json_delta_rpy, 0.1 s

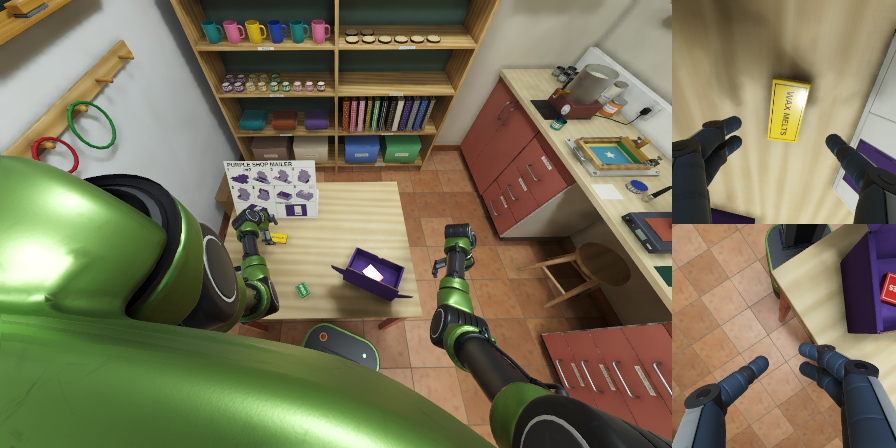R 516 -271 914, -25 11 -96, 10 99 8, 32, tips 0 -25 145, 12 24 147, -12 24 147. L 444 490 871, 6 -16 -98, 94 34 0, 92, tips 0 55 145, 12 -54 147, -12 -54 147. Base. Camera 96 26 1812, 46 19 -87, 38 -93 0

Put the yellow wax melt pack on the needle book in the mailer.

{"right": {"grip": 0.25}, "left": {"position": {"x": 0.2, "y": -0.5, "z": -4.9}, "rotation": {"roll": 0.0, "pitch": 0.0, "yaw": -0.5}, "grip": 0.70, "thumb": {"thumb_x": 0.0, "thumb_y": -4.7, "thumb_z": 0.5}, "index": {"index_x": 0.0, "index_y": 4.1, "index_z": 0.0}, "middle": {"middle_x": 0.0, "middle_y": 3.7, "middle_z": 0.1}}}
